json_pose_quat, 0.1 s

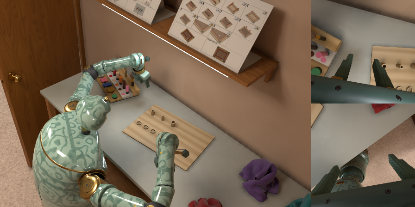R 417 -232 199, 0 0 -100, 0 -100 0, 110. L 544 437 174, 31 14 -94, 41 -91 0, 45. Base. Camera 25 -1054 1413, 28 70 -66, 94 -33 5
{"right": {"position": [0.417, -0.232, 0.199], "rotation": [0.000, -1.000, 0.000, 0.001], "gripper": 0.110}, "left": {"position": [0.544, 0.437, 0.174], "rotation": [0.039, -0.963, -0.209, -0.167], "gripper": 0.045}, "base": [0.000, 0.000, 0.000]}

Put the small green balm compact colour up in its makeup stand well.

{"done": true}
